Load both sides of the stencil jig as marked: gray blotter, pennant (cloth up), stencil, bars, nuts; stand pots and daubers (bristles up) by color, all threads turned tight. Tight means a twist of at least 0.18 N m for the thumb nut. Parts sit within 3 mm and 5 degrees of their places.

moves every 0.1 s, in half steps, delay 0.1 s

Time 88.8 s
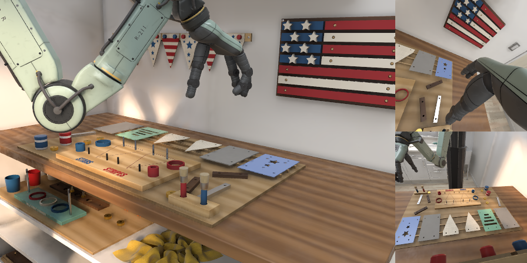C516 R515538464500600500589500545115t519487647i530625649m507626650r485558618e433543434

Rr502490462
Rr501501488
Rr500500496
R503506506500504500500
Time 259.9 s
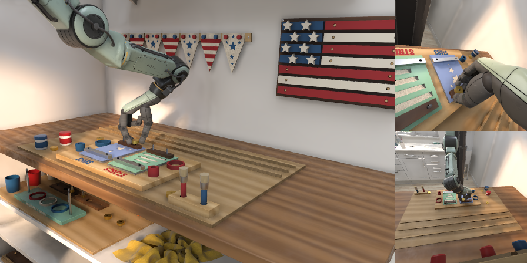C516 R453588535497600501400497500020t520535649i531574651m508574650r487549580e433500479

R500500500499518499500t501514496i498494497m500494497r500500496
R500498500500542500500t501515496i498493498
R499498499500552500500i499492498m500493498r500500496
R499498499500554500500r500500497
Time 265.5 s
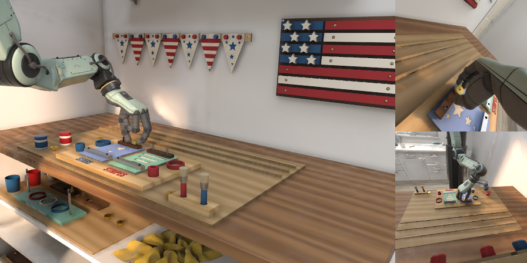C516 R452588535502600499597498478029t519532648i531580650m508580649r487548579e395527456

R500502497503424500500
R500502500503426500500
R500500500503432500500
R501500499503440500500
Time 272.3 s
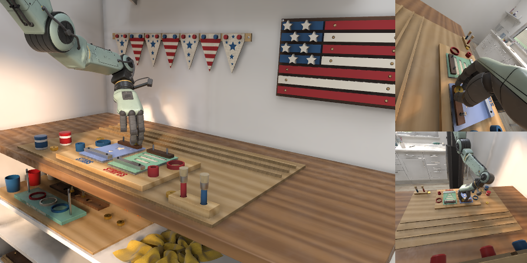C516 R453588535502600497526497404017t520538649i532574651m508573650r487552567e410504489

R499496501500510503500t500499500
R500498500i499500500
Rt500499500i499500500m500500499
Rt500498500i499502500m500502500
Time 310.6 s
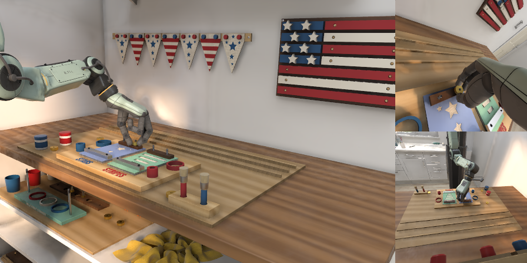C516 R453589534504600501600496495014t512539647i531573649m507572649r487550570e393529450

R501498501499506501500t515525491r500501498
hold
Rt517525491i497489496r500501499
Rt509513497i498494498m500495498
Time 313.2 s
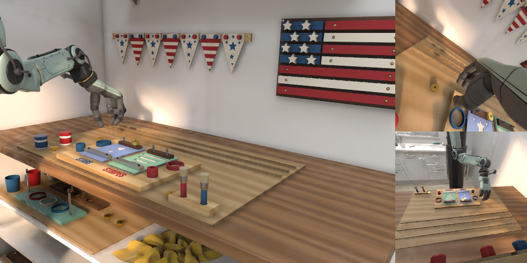C516 R419582568503600502564497576034t519530648i531583650m509583649r487549580e389527457

R464548537503468503500
R488554513503488503500
R500540500
R501516499501500501500
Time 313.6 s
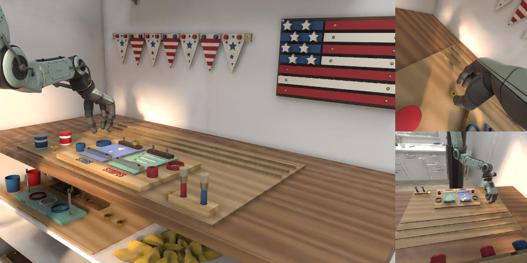C516 R413592575502600502548497588034t519530648i531583650m509583649r487549580e389526460

hold
hold
R500510500
R500520500
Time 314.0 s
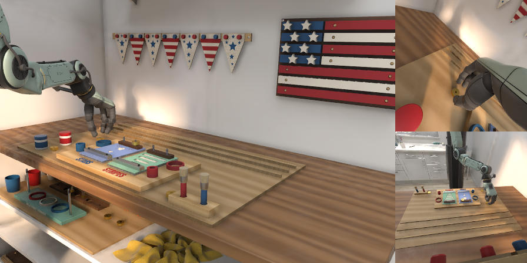C516 R413593575502600503548497588034t519530648i531583650m509583649r487549580e389526460

R499522499
R500518500t501501500i500499500m500499500
R500514500t501504500i500496500m500496500
R500508500i500496500m500496500
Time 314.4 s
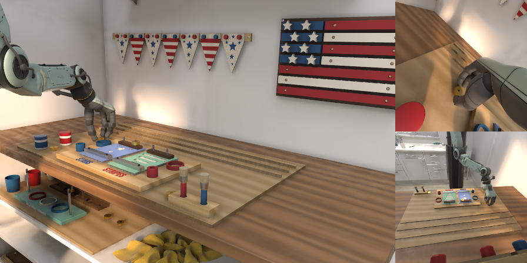C516 R413597575502600503548497587033t519530648i531582650m509582649r487549580e389526460

Rt500504500i500495500m500496500
Rt500501500i499500500m499500500
Rt500504499i499498499m500498499r500500498
Rt500508498i499496499m500496499r500500496
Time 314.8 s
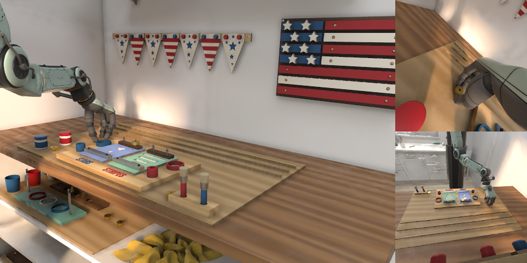C516 R413598575502600503548497587026t520534648i530578650m508579649r487549580e389526461

Rt501509498
Rr500500496
R500498500i500497499m500497499r500500497
R500496500t500506499i500496499r500500497
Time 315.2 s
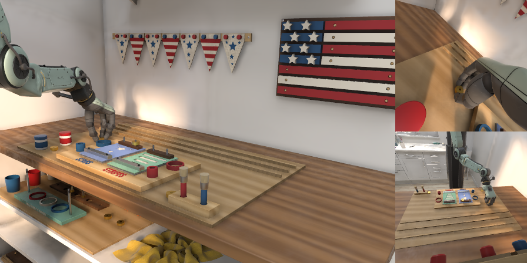C516 R413598575502600503548497587020t520537648i530576649m508577649r487549575e389526460

R500490500m500496499r500501497
R500484500t500507498r500501497
R500480500r500501497
R501476499r500501497
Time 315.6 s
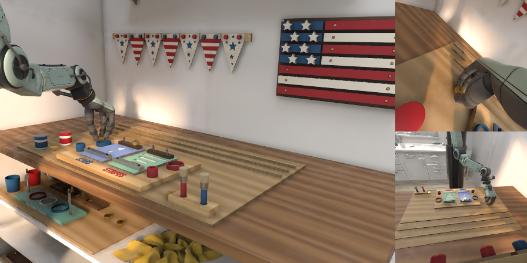C516 R413595575502600503548497587019t520537648i530575649m509576649r487550571e389526460

R501482499
R500492500t501507499m499496499r500501498
hold
hold
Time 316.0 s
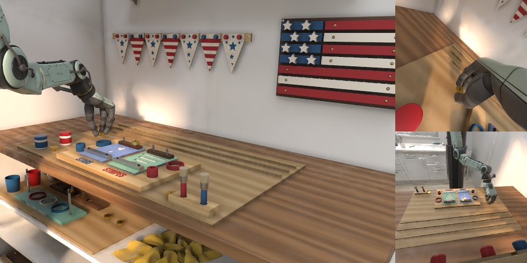C516 R413592575502600503548497587019t520537648i530575649m508576649r487551568e389526460

R515480484500482500500
R535464467500466500500t501508498i500495499m500495498r500501500
R543460458500460500500
R543464458499458501500
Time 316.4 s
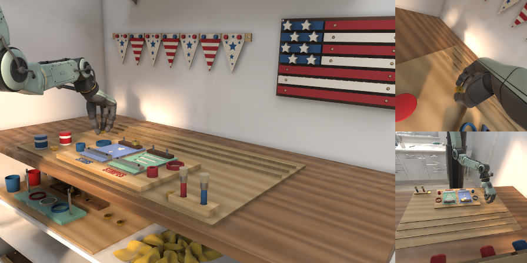C516 R417587570502600503533497594019t520537648i531575649m508576649r487552567e392528453

R543466461500458500500
R543478461500458500500
R543488458500456500500
R546492458500454500500
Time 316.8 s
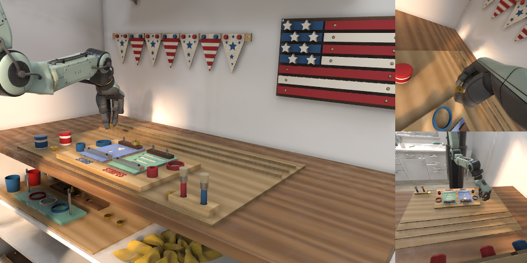C516 R427582561501600504502496600019t520537648i531574649m508576649r487552567e397529450

R550496454499452501500
R553500451499450501500
R557502447499444501500
R561500442497440500500
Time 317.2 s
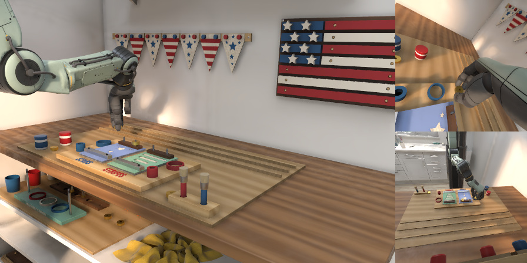C516 R438581551499600504465496593019t520537648i531574649m508576649r487552567e406526452

R564500439499438499500
R564500439499438501500
R564500439497438500500
R564500439497438500500
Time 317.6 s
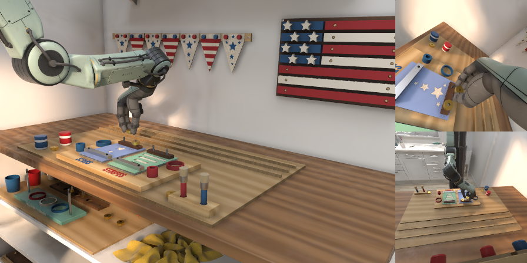C516 R452581538498600504426496567019t520537648i531574649m508576649r487552567e420519458

R563502441497436500500
R563502441497438500500
R554502447497446500500
R546502455496454499500
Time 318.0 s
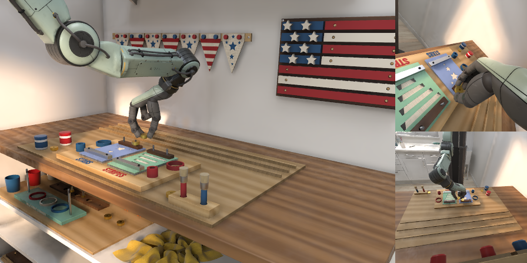C516 R465582525496600504404496527019t520537648i531574649m508576649r487552567e435508466

R528504471496470499500
R511506488
hold
R500504500
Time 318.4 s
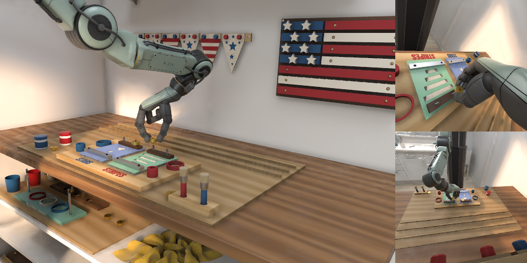C516 R470583520496600502401496510019t520537648i531574649m508576649r487552567e440503469

hold
R500502500
hold
hold
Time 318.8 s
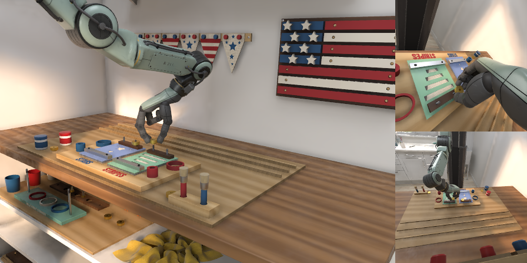C516 R470583520496600501401496510019t520537648i531574649m508576649r487552567e440502469

R500500500500500497500
R499504499
R499506499
R499506499
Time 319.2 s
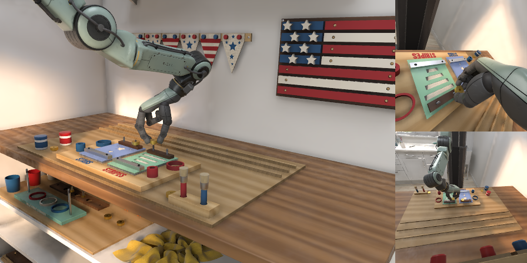C516 R470584520498600501400497510019t520537648i531574649m508576649r487552567e440503469

R500508500
R500512500
R500514500
R500514500
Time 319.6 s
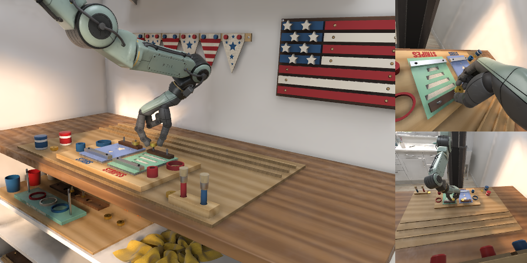C516 R470587520497600501400497510019t520537648i531574649m508575649r487552567e440502469

hold
hold
hold
hold
hold
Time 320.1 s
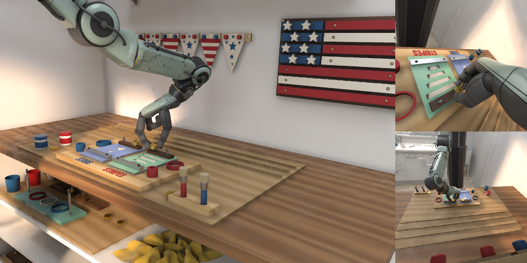C516 R470588520498600501400497510019t520537648i531574649m508575649r487552567e441501470

R500500500500528500500t502513496i498494498m500494498
R500500500500558500500t502514496
R499500499500570500500t502514496i498493498m500493498
R499500499500574500500
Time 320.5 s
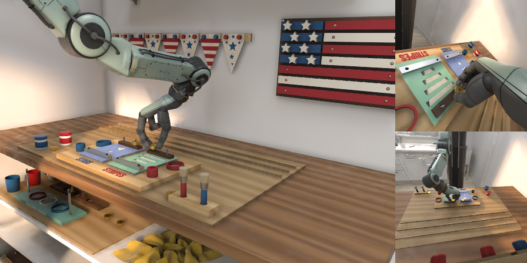C516 R470588520498600501410498543018t520538648i530574649m508575649r487552567e434511460

R500500500500574500500
R500502500501578499500
R497502500501582499500
R499500499503584500500
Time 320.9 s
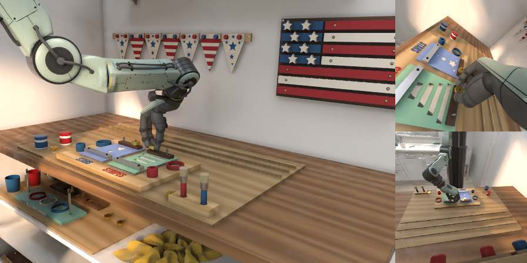C516 R470588520499600502450498586018t521538648i530574649m508575649r487552567e420524447

R499500499503580500500
R499500501501576499500
R499500501499570499500
R499500501501564499500
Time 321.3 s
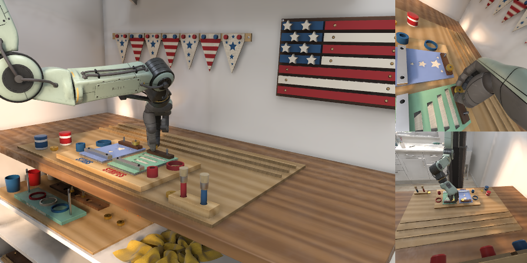C516 R470588520500600503505497600018t520538648i530574649m508575650r487552567e404530437

R499502501501560499500
R500500500500558497500
R500500500499554499500
R499502501499550499500
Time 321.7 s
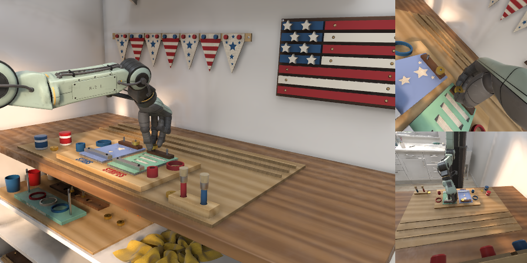C516 R469588520502600503547497588018t520538648i530574649m508575650r487552567e395532432

R500500500501550499500
R500500500501550499500
R500500500500550500500
R499500501500550500500
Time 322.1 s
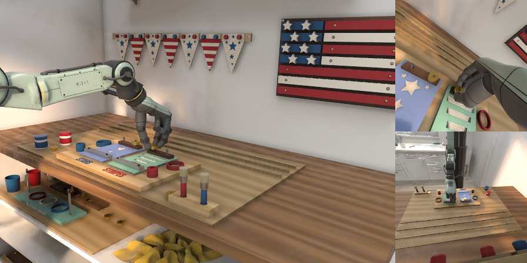C516 R469588520503600502577496564018t520538648i530574649m508575650r487552567e391533431

R499500501499550499500
R501500501499552499500
R501500501500556500500
R500500500500558500500
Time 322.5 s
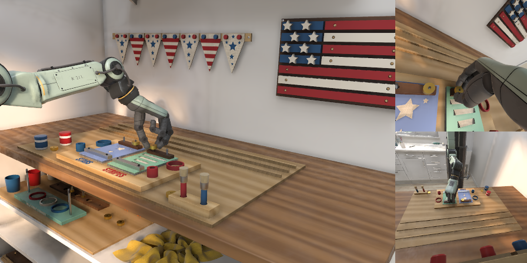C516 R469588520504600501596496529018t520538648i530574649m508575650r487552567e392532435

R501500501500560500500
R501500501500566500500t500514496i499494498
R501500501500574500500
R501500501499578501500
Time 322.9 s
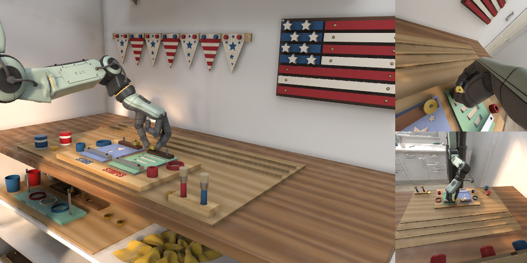C516 R469588521504600500598496479018t520537648i530574649m508575650r487552567e396530446

R501500501500582503500
R501500501501586501500
R500500500499584501500
R500500500499580501500
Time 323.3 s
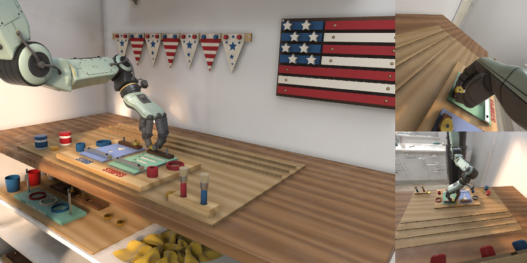C516 R469588521504600498566496425018t519538648i530573649m508575650r487552567e405521465

R503500500500576503500
R501500499500572503500
R501500499500568503500
R500498500500554503500t501507498i500497499m500496498
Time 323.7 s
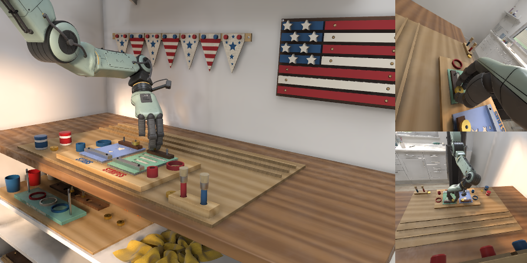C516 R470588521502600497517497402018t519538648i530573649m508575650r487552567e418508481

R500498500501532501500t499500500i500499500m500499500
R499498499500514500500t500499500i500501500m500501500
hold
R500500500t501500500i500501500m500501500
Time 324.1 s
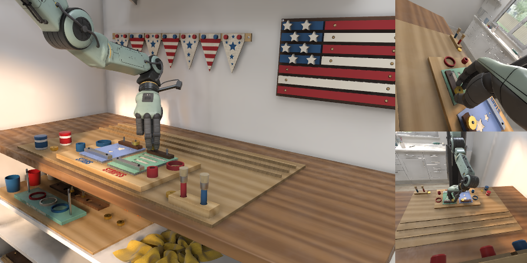C516 R470588521501600497502497400021t519535649i530575649m508576650r487552567e422503484

Ri500502500m500501500
Rt500498500i500504500m500503500
hold
R500500500500496500500i500501500m500502500r500500501
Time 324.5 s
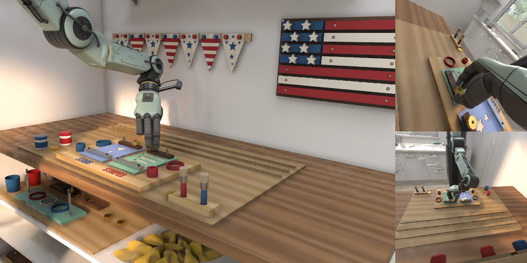C516 R470588521501600497502497400026t519534649i530578649m508579650r487552567e422503484

R500500500501474501500t500499500i500501500m500501500r500498505
R499502501501450501500r500499506
R497502500501438501500t501499500r500499506
R499500499501432499500r500499506
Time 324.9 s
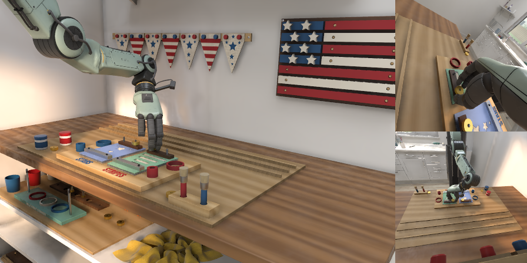C516 R470588521500600498533498406028t519533648i530579649m508580650r487551574e414512477

R499500499501426499500i500501500r500498505
R499500499501422499500i500501501r500498504
R499500499501418499500r500499502
R499502499501416499500
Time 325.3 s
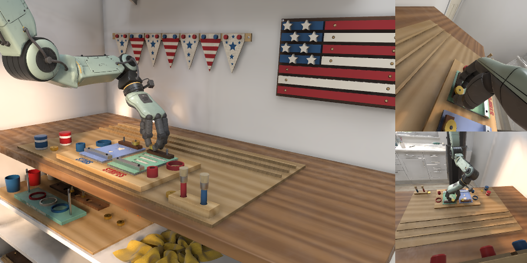C516 R469588521501600499580498440029t519532648i531580650m508580650r487548579e403524460

R499500499500418497500
R499500499503420497500
R500500500504424499500
R501500499501430499500
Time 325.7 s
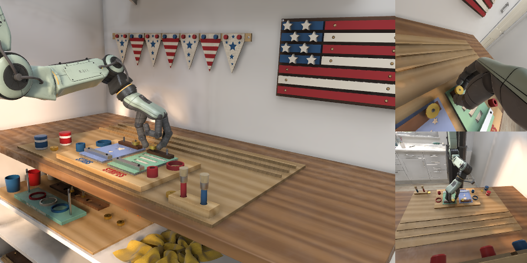C516 R469588521502600500600498496029t520532648i531580650m508580650r487548579e395531442

R501500499501436499500
R501502499503440500500
R500502500503444500500
R500500500503446500500
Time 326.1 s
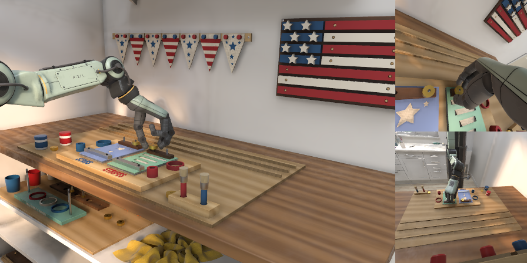C516 R469588520502600501591497542029t520532648i531580650m508580650r487548579e392532433

R501500499503448500500
R501500499501450499500
R503500500501452499500
R503500500501450501500
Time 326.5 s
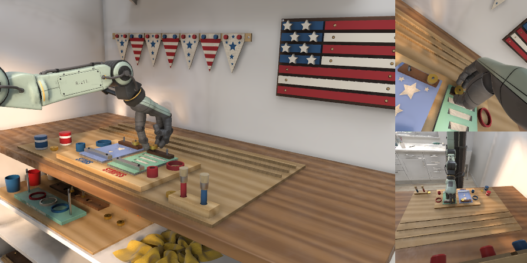C516 R469588520502600503568496573029t520532648i531580650m508580650r487548579e392533431

R501500499501450501500
R500500500500450500500
R500500500500446500500
R503498500500442500500
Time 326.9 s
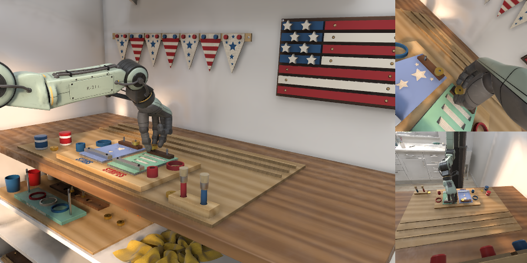C516 R469588520501600504535496594029t520532648i531580650m508580650r487548579e397532433

R501500499500442500500
R501502499500438500500
R501502499500430500500
R503500500499426501500
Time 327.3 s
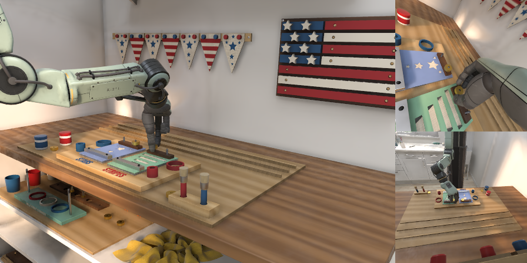C516 R470588520500600504487496599029t520532648i531580650m508580650r487548579e408529439

R503500500499420501500
R503500500500414500500
R501498501500416500500
R501498501497422500500
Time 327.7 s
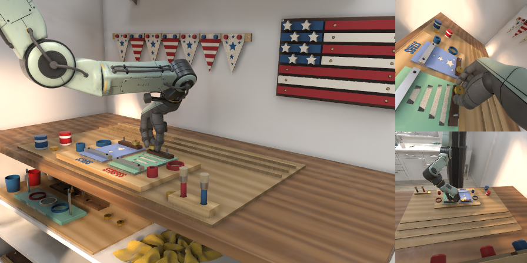C516 R470588520498600504432496573029t520532648i531580650m508580650r487548579e426520451

R500498500497426500500t500501500i500497500m500498500
R500500500497434500500t500504500i500494500m500495500
R499500501497444500500i500494499
R500500500497448500500t500504500i500493499m500495500
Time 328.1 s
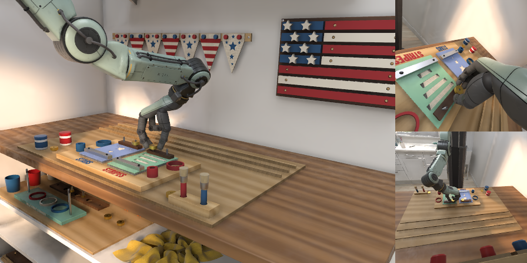C516 R470588520497600502405496531022t520535649i531576650m508576650r487548579e438507464

R500500500499454499500t500504500i500499500m500495500
R501498501500474500500t499500500i500499500m500499500
R500498500500498500500t500505499i499496499m500498499r500500499
R501500499500526500500t500510497i499494498m499496498r500500496
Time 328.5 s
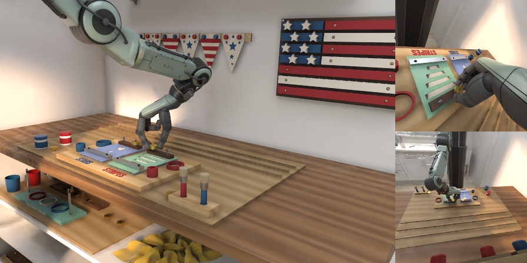C516 R470588521497600501401496511019t520536649i531575650m508574650r487548579e442501470

R501500499500546500500i499494498
R500498500500554500500t501511497i499492498m500494498r500500496
R499500499500560500500r500500497
R500500500500568500500r500500497
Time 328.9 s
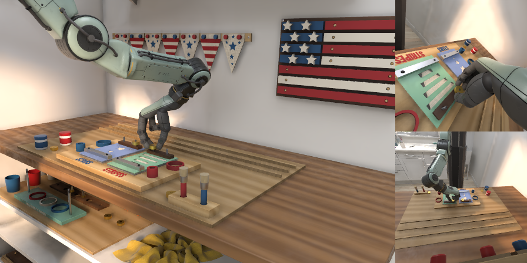C516 R470588520497600502413497549017t519537648i531574650m508573650r487548574e434513459

R499500499500574500500t502513497i498492498m499494498r500501497
R499500499500580500500t503514496i498491497m499493497r500501497
R499500499500584500500t503515496r500501497
R499500499500582500500r500501497
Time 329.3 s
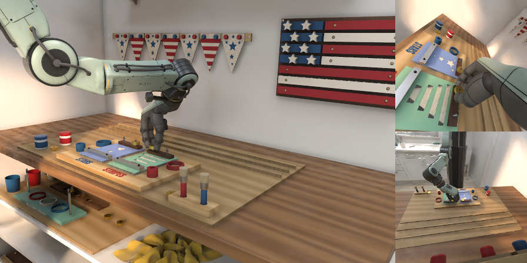C516 R470588520498600503456497590016t519537648i531573650m508572650r487549570e418525446

R499500499501578499500
R497500500501574499500
R497500500500568500500r500502499
R499500501500562500500
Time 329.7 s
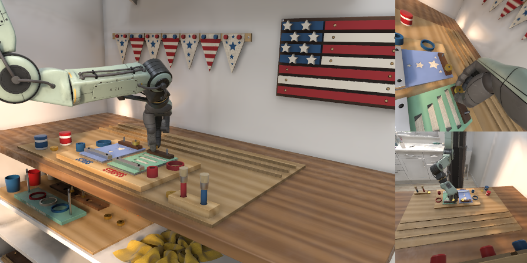C516 R470588520499600503511497599016t519537648i531573650m508572650r487551568e403531436

R499500501501558499500
R497500500500556497500
R499500501499552499500
R499500501500550500500
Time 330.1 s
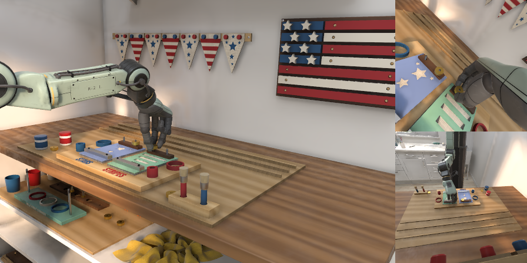C516 R470588520501600504551497586016t519537649i531573650m508572650r487552567e394532432

R499500501500550500500
R499500501499548499500
R499500501499548499500
R499500501497550500500
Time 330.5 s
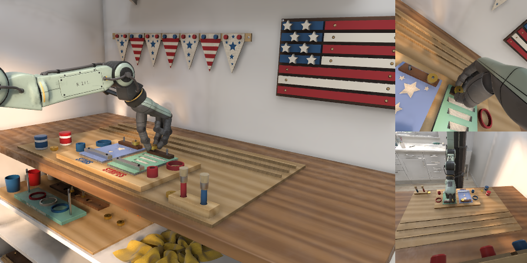C516 R470588520502600504579496561016t519537648i531573650m508572650r487552567e391533431

R500500503497552500500
R500500503497554500500
R500500503497556500500
R500500503497558500500
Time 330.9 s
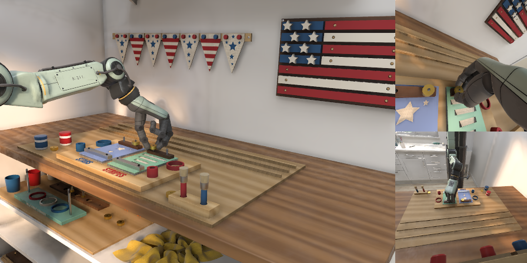C516 R469588520502600502597497524016t519537649i531573650m508572650r487552567e392532435

R499500504497562500500
R499500504497570500500
R500500503497574500500
R501500504496578501500
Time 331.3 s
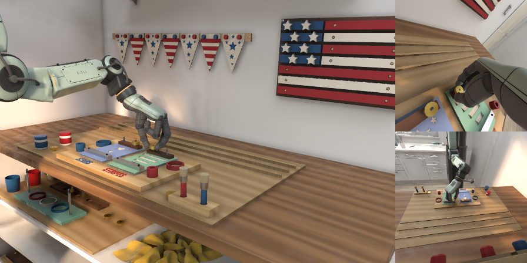C516 R469588520503600501596498473016t519538648i531573650m508572650r487552567e397529447

R501498504496584501500
R501498504496586501500
R501498504497584503500t505515495i498491497
R501498504497580503500
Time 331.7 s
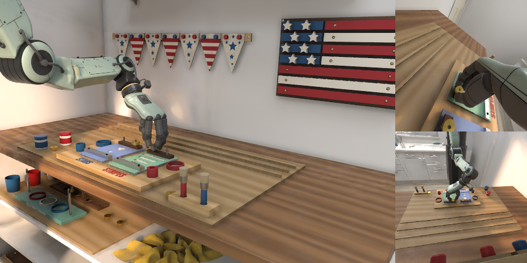C516 R469588521502600500561498421016t519538648i531573650m508572650r487552567e407520467

R503498503497574503500
R503498503499568501500
R503498503499562501500t503513497i499492498m500495498
R503496503497546503500t501505499i499497499m500498499
